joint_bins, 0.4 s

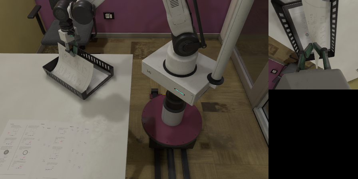R joints 47 22 129 2 88 -143, 443 -427 910, 4 0 -100, 99 12 4, 3. Torso joints 228. Base. Camera 826 453 1623, -45 -48 -75, -71 70 -2

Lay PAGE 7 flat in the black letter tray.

148 133 160 148 118 107 0 128 128 128 128
